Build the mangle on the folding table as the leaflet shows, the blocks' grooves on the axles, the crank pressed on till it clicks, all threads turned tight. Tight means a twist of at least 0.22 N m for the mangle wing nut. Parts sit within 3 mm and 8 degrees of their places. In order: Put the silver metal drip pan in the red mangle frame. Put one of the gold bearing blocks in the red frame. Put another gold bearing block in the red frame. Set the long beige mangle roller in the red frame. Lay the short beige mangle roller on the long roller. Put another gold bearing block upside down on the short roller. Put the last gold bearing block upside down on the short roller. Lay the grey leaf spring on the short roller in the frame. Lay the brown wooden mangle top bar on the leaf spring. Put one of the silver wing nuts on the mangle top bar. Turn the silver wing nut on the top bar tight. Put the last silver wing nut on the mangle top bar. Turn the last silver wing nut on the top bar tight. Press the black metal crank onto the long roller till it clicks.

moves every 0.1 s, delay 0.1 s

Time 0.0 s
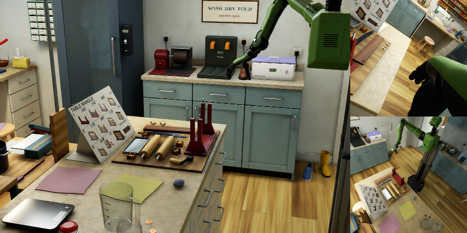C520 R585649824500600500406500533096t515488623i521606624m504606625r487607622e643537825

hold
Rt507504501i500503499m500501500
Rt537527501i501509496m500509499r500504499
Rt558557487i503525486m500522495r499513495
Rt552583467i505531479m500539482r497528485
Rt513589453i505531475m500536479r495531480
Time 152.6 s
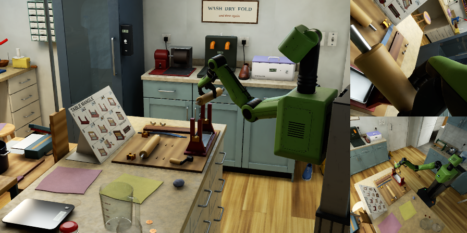C520 R540659766536588530417516553036t515521624i523571625m506573625r490543556e585657704

hold
R501498499500500500500
R499502496499498498500
R497506492497496496500
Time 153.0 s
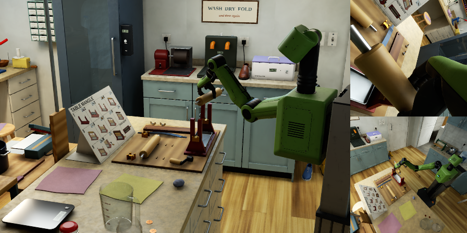C520 R540659766536588530416517552036t515521624i523571625m506573625r490543556e585657704

R496506489496493493500
R496503488497491493500
R494500487498489493500
R491498485499488494500
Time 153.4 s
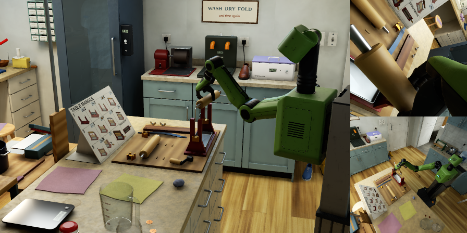C520 R538662762541586530413527542036t515521624i523571625m506573625r490543556e582657702

R485498484500488497500
R482500485501491499500
R484504488500494500500
R489505492500496501500
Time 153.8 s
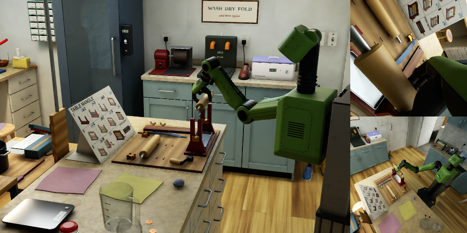C520 R532663756539585536409530528036t514521624i523571625m506573625r490543556e578658699

R494504496
R498500498
hold
hold
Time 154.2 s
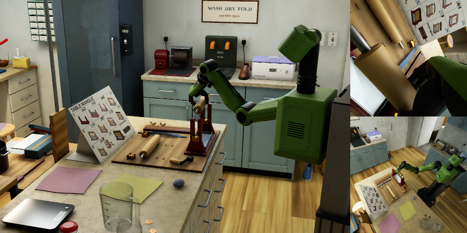C520 R529665755538585537408530526036t514521624i523571625m506573625r490543556e578659698

R500505499500500500500
R500512499500500499500
R501516499
R501514499500500499500
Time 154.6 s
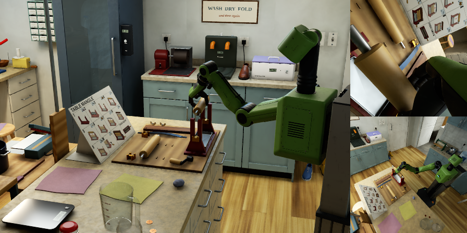C520 R529668755539585537408531526036t514521624i523571625m506573625r490543556e579661697

R501511499
R500508499
R500508499
R500510499499500499500
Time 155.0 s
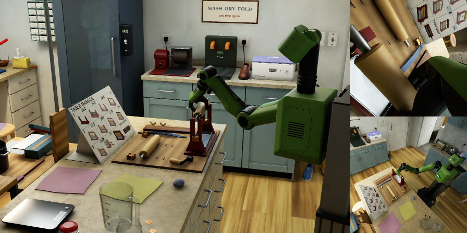C520 R529674755539584537409531526036t514521624i523571625m506573625r490543556e580664696

R500515499
R500520499
R500522498
R500522499500500500500
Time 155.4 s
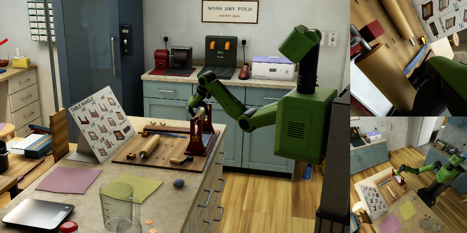C520 R529682755541584536409533526036t514521624i523571625m506573625r490543556e581668695

R500522499
R500522499
R500520498
R500516499
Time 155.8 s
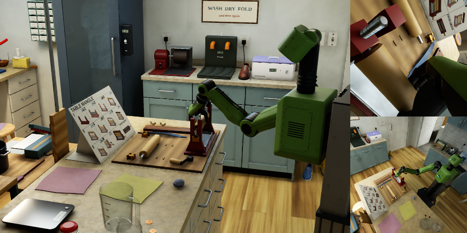C520 R529692755541584536409533526036t514521624i523571625m506573625r490543556e583672693

R500509499
Rt503534488m499480492
hold
hold
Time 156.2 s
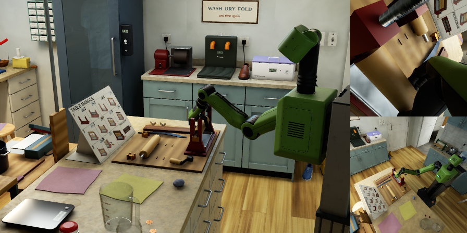C520 R529696755541584536409533526036t515521624i523571625m506573625r490543556e584673692

hold
R500497499500500500500
R500497500
hold
hold
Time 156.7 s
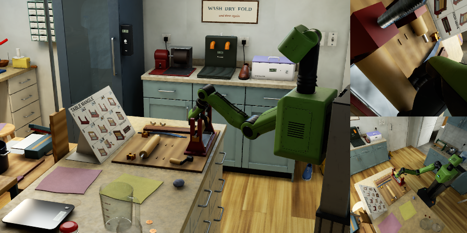C520 R529696755541584536409533526036t515521624i523571625m506573625r490543556e584673692

hold
R501499500t501518496i499491498m500490497
Rt499500500i500499500m500499500
Rt500499500i500502500m500501500
Rt500498500i500503500m500503500
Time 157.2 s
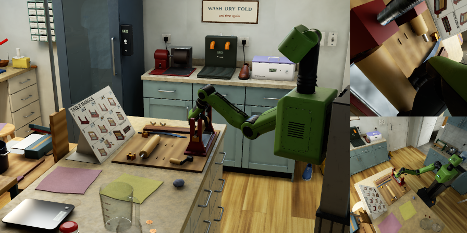C520 R529696755541584536409533526039t515519625i524573626m506575626r490543556e584673692

Rt500497500i500503500m500503500
Rt500492500i500507500m500507500r500499502
Rt500491500i500510500m500509500r500499505
Rt500494500i500506500m500505500r500499506
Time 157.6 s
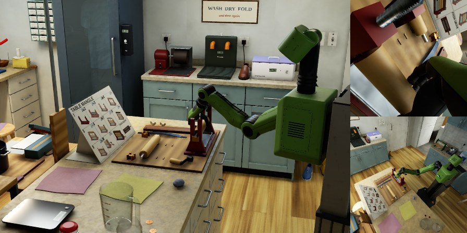C520 R529695755541584536409533526053t515513625i524580626m506581626r490542558e584673692

Rt500498500r500499505
Rm500499500r500499505
R500500499t500501500r500498504
Rr500499503
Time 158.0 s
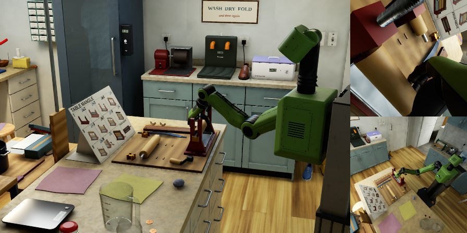C520 R529696755541584536409533526057t515511625i524583626m506583626r490541564e584673692

hold
Rr500500501
hold
hold
R500500500
R500501500
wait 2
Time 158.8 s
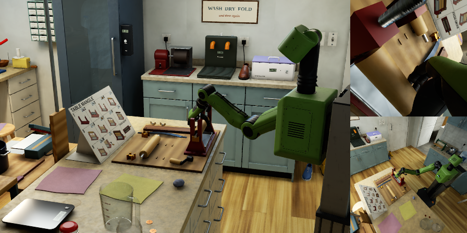C520 R529696755541584536409533526057t515511625i524583626m506583626r490540566e584673692

hold
R496492497499500500500
R493483494498500500500
R493477494498500500500
R497475497498500499500
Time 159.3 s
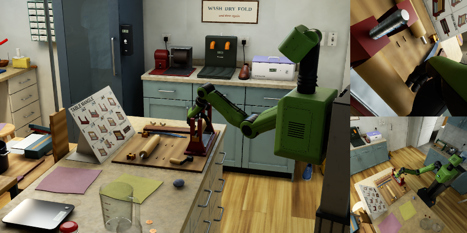C520 R528692753540585534409533525057t515511625i524583626m506583626r490540566e581670693

R507470504497501497500
R517468510496503494500
R523475513496504494500
R523485513496505494500
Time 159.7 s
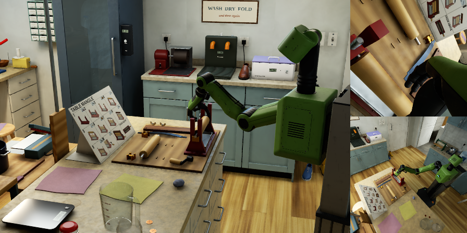C520 R532679755546584529412539526057t515511625i524583626m506583626r490540566e580662698

R515496512498505497500
R506503509500505500500
R502504505
hold
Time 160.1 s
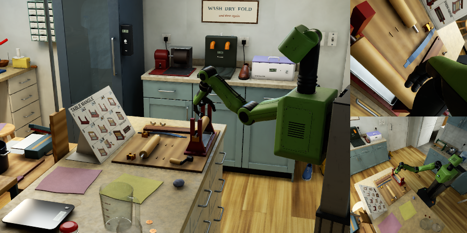C520 R537678760550583524415543531057t515511625i524583626m506583626r490540566e581659700

hold
hold
B500500503
B500500514
